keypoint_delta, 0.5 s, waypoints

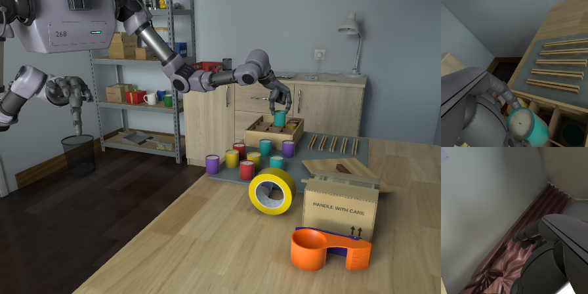R -321 200 781, 42 53 -74, 36 -84 -40, 96, tips 15 -12 123, 26 105 124, 5 106 125, -16 106 122, -40 102 103. L 227 352 1355, 0 100 0, -86 0 -51, 25, tips 14 -19 124, 23 -73 125, 5 -45 63, -12 -43 56, -28 -39 51. Base. Camera 496, -1 35 94, 100 2 0

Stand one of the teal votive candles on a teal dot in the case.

R500500501500500499500500499 L506506585512500508486500493t503481496i498518495m500500500r500500500l500500501
